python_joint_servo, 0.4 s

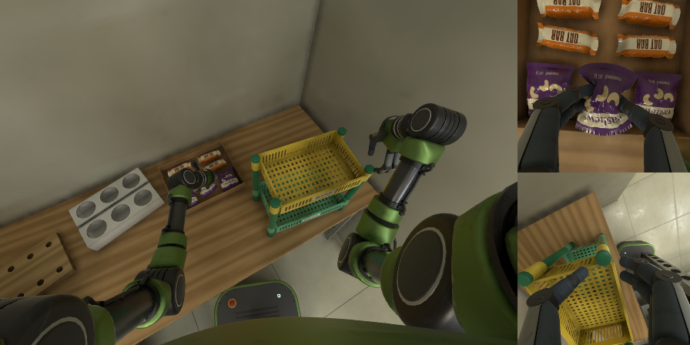R joints 34 11 130 23 -107 156, 439 -420 375, -3 -1 -100, -100 -5 4, 44, tips 0 -31 146, 12 30 146, -12 30 147. L joints -4 8 76 36 -54 93, 599 152 68, 32 12 -94, 34 -94 -1, 31, tips 0 21 145, 12 -23 146, -12 -31 147. Torso joints 781. Base. Camera 100 -11 971, 50 -7 -86, -14 -99 0
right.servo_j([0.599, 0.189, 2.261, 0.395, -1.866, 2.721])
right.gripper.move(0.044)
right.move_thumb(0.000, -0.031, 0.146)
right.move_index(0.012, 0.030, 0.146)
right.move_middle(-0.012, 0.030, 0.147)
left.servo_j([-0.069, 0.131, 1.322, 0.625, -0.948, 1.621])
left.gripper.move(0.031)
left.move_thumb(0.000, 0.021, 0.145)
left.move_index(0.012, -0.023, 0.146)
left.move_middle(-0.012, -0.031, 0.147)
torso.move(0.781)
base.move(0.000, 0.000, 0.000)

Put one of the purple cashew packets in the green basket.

right.servo_j([0.597, 0.165, 2.297, 0.387, -1.849, 2.543])
right.move_thumb(0.000, -0.032, 0.146)
right.move_index(0.012, 0.031, 0.147)
left.servo_j([-0.099, 0.107, 1.402, 0.529, -1.043, 1.556])
left.gripper.move(0.016)
left.move_thumb(0.000, 0.019, 0.145)
left.move_index(0.012, -0.019, 0.146)
left.move_middle(-0.012, -0.029, 0.146)
